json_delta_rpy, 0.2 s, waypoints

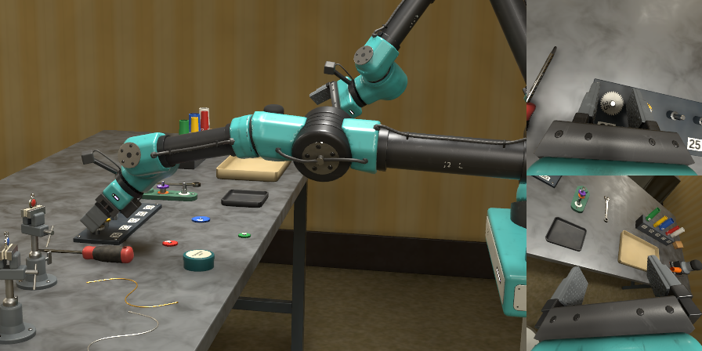R 559 -347 211, 85 -18 -49, 19 -77 61, 94. L 975 106 43, 70 4 -71, 6 -100 0, 44. Camera 331 1778 550, 17 -96 -23, -98 -17 1

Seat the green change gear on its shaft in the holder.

{"right": {"position": {"x": 4.2, "y": 11.2, "z": -4.7}, "rotation": {"roll": -0.5, "pitch": 1.9, "yaw": 2.5}, "grip": 0.57}, "left": {"position": {"x": -2.7, "y": 2.4, "z": 17.0}, "rotation": {"roll": 0.0, "pitch": 0.0, "yaw": 0.5}}}
